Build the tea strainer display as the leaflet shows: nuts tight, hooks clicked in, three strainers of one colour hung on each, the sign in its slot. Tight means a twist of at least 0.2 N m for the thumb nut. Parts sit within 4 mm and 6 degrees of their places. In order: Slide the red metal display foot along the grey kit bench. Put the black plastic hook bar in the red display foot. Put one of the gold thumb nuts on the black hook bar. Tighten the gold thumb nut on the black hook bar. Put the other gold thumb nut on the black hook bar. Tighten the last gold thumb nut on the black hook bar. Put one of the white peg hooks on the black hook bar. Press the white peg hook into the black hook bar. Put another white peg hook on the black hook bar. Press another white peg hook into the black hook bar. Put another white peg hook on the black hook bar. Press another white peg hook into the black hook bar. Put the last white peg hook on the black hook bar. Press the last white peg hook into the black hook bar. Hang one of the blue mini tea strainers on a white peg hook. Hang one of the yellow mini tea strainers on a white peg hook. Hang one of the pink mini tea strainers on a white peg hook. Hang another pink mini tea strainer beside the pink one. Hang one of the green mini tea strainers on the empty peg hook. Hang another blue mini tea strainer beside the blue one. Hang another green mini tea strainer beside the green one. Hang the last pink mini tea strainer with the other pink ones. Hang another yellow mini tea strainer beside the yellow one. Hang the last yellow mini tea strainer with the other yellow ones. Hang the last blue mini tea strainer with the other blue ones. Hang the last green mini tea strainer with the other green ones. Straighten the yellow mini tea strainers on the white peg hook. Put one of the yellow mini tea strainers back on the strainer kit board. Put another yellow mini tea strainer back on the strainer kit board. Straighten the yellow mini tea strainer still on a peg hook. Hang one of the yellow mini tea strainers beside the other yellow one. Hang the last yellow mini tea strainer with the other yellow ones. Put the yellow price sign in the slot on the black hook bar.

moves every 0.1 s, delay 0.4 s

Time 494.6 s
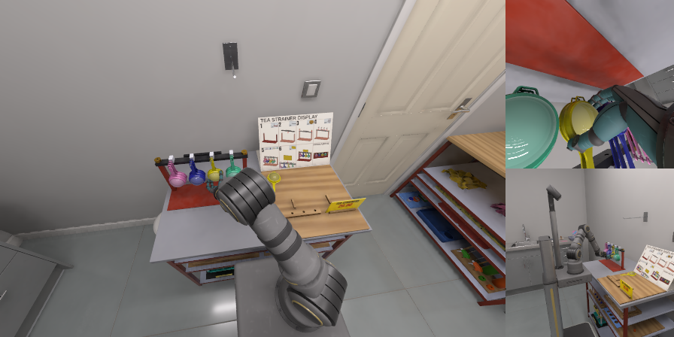C547 R458652378484493598431572494068t513499604i518580606m503579605e499568296 E492547

hold
R501499499t500499500i500501500
R502500490
R505501478t500497499i500503499m500503500
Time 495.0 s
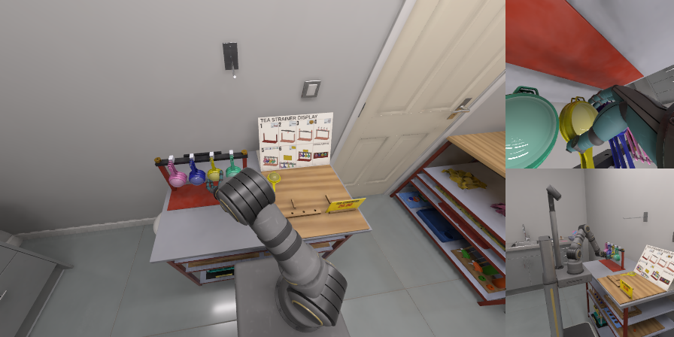C547 R458652378484493598431572494073t512496604i518582606m503582605e499568296 E492547

R509502462499502501500t500497499i500504499m500504500
R514503452498506504500m500503500
R525504453495517511500
R536504462492528517500
R547504474490537522500
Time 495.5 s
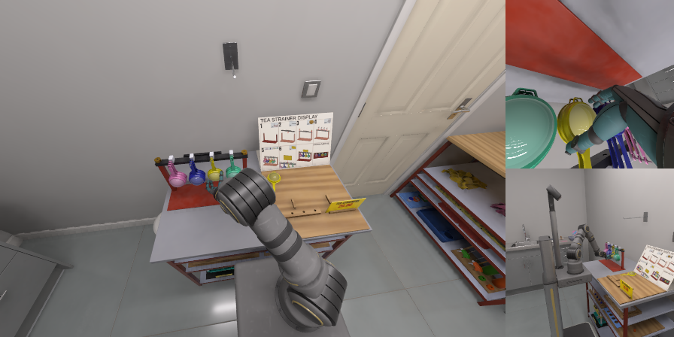C547 R458652376484493598431572494077t512494604i518584606m503585605e499567295 E492547

R553504483489542524500
R556503490489544525500
R558501494490544525500
R558499498491544526500
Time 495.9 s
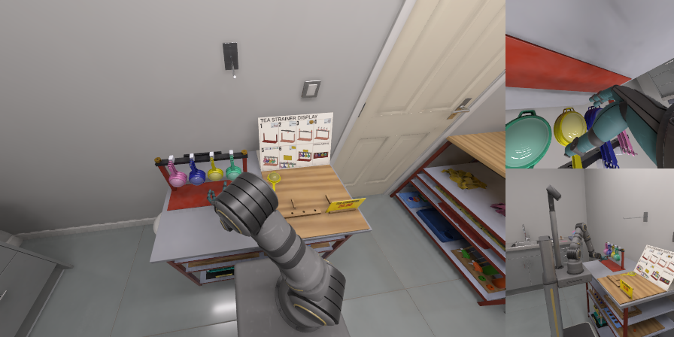C547 R465653362498496600425566501081t512492603i518588605m503587605e499563289 E492547

R558498502493544526500
R557497507495544527500
R555496511496544528500
R553495516498544528500
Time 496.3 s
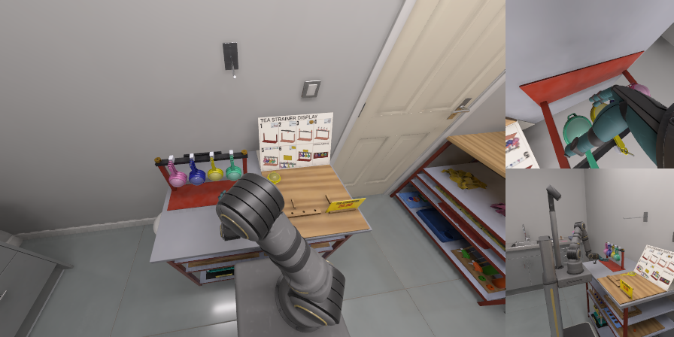C547 R483655357540513591417546530081t512492603i518588605m503587605e502560286 E492547

R551494521499543529500
R549495526500542529500
R547495531502542529500
R545496536503541530500
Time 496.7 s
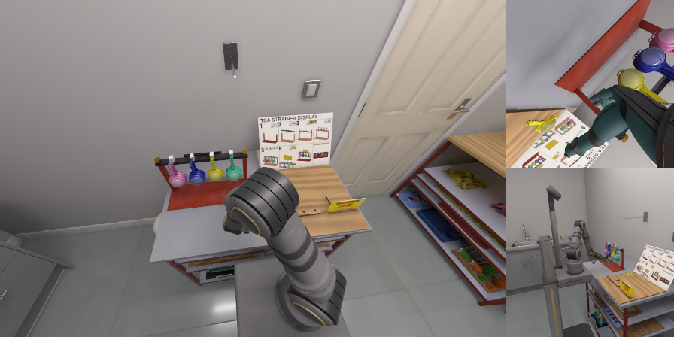C547 R501655357570535562429527565081t512492603i518588605m503587605e507557287 E492547

R544495540504541530500
R543494543506540530500
R541493545508540530500
R536492546510540530500
